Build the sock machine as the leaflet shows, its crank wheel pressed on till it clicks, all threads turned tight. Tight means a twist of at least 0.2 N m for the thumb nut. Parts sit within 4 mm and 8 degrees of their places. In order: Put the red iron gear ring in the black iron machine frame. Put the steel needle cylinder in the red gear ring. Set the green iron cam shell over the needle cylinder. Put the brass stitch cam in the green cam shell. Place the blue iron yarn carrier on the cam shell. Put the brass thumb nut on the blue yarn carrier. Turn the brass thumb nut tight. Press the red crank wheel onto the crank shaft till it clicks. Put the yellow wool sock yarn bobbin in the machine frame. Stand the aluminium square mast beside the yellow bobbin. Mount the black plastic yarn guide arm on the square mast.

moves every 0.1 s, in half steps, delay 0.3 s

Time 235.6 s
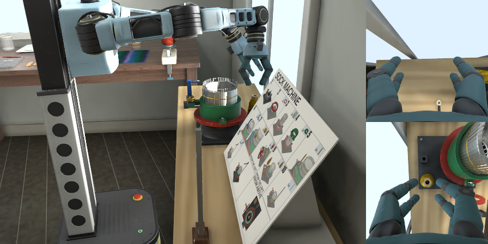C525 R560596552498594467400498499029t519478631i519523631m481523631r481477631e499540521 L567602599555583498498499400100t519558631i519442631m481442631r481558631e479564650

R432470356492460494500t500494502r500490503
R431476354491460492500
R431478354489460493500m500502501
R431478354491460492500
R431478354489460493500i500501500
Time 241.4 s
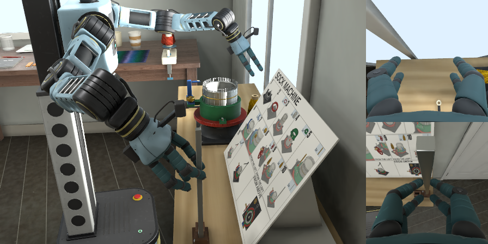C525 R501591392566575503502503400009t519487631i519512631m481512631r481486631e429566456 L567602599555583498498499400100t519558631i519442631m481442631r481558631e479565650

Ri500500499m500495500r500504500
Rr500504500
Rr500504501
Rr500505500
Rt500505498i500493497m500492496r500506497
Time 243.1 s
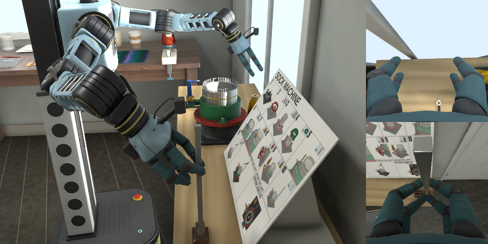C525 R501587392566575503502503400004t519488630i519509630m481504631r481493631e430564456 L567602599555583498498499400100t519558631i519442631m481442631r481558631e479565650

R485428564
R481426584
R481426601e466536511
R484428611
R494436618
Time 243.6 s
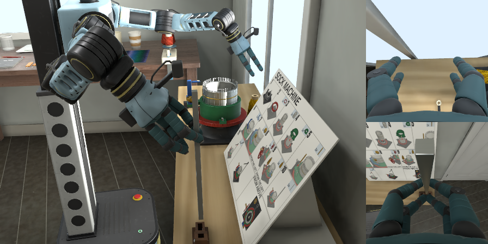C525 R500572398566575503501502400004t519489630i519509630m481504631r481493631e427564456 L567602599555583498498499400100t519558631i519442631m481442631r481558631e479565650

R506448622
R518464627500498500500e488522508
R529476627e494518506
R537486627e499516504
R544492627e503508501
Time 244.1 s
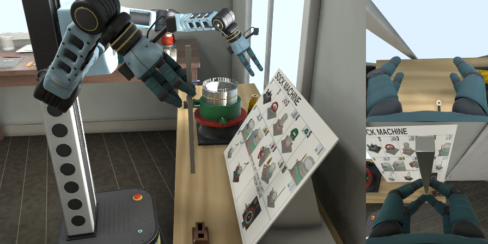C525 R499559421566575502501502400004t519489630i519509630m481504631r481493631e421570458 L567602599555583498498499400100t519558631i519442631m481442631r481558631e479565650

R546496628e508502499
R546498628501498497500e510492497
R549498629e517486494
R546498628e525480492
R546496628e532472489
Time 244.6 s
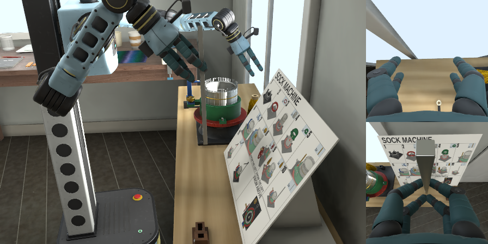C525 R507557447566575501501501400004t519489630i519509630m481504631r481493631e422571458 L567602599555583498498499400100t519558631i519442631m481442631r481558631e479564650

R546496628e538464488
R548498627500500500500e548454486
R548498627e557448488
R548498627
R546498628
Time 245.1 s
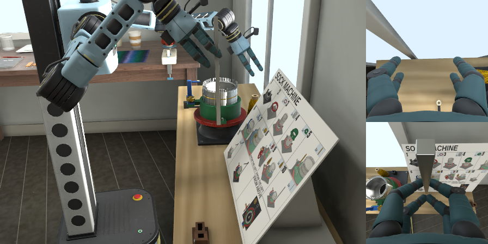C525 R518556472566575501501501400004t519489630i519509630m481504631r481493631e428565456 L567602599555583498498499400100t519558631i519442631m481442631r481558631e479565650

R548500627501498497500
R550504627
R557512622
R563524614
R572540603
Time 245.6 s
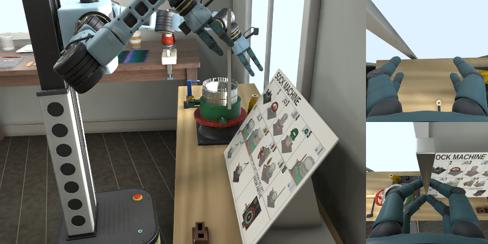C525 R528556498566575500500500400004t519489630i519509630m481504631r481493631e443551455 L567602599555583498498499400100t519558631i519442631m481442631r481558631e479565650

R576554591499500498500
R578564578e579460543
R576566565
R566560552
R554552541
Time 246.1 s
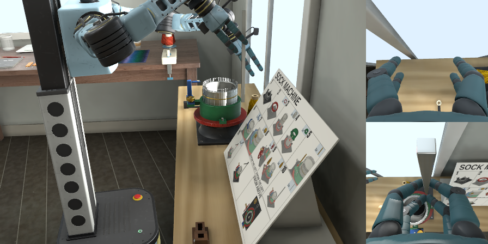C525 R543563519566575500500500400004t519489630i519509630m481504631r481493631e462540463 L567602599555583498498499400100t519558631i519442631m481442631r481558631e479565650

R539540529
R526534521
R513530513
R504526507
R499518503
